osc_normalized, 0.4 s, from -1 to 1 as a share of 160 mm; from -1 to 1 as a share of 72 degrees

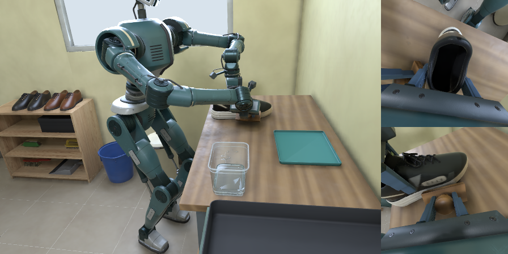R 504 27 50, -14 76 -63, 99 15 -3, 37. L 409 86 75, -1 1 -100, -43 90 1, 69. Base. Camera 853 -1054 517, -46 78 -42, 87 48 -7

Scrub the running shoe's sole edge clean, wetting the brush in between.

[-0.447, -0.193, 0.011, 0.040, 0.007, 0.000, 1.00, 0.000, 0.000, 0.000, 0.000, 0.000, 0.000, -0.10, 0.000, 0.000, 0.000]
